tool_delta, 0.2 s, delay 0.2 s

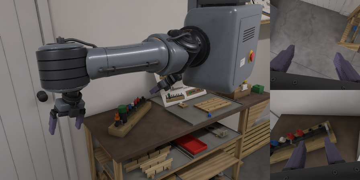R 98 541 1385, -73 62 30, 52 20 83, 44. L -285 423 746, -33 94 8, 73 21 65, 94. Base. Camera 692, -2 36 93, 100 5 0

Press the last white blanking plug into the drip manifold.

R459593451478452539500 L500500500500500500500 B500500500
